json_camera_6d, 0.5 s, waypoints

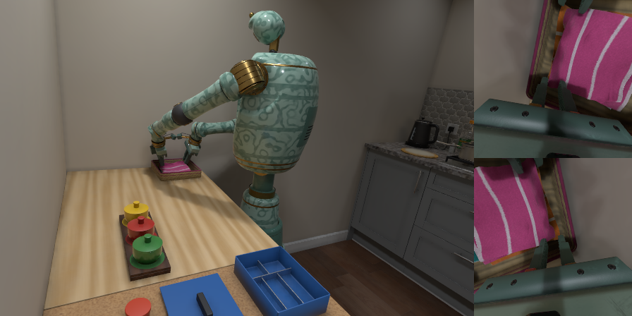R -287 10 1586, -44 77 46, -37 -62 69, 22. L -405 21 1519, -7 75 65, 44 61 -66, 22. Base. Camera 537, 10 -95 -28
{"right": {"position": [-0.287, 0.010, 1.586], "rotation": [-0.816, -0.130, -0.564, -0.375, -0.624, 0.686], "gripper": 0.022}, "left": {"position": [-0.405, 0.021, 1.519], "rotation": [0.893, -0.242, 0.378, 0.443, 0.611, -0.656], "gripper": 0.022}, "base": [0.000, 0.000, 0.000]}

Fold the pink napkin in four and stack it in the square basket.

{"right": {"position": [-0.287, 0.009, 1.586], "rotation": [-0.816, -0.130, -0.563, -0.374, -0.623, 0.686], "gripper": 0.025}, "left": {"position": [-0.405, 0.019, 1.519], "rotation": [0.893, -0.242, 0.379, 0.444, 0.610, -0.656], "gripper": 0.025}, "base": [0.000, 0.000, 0.000]}
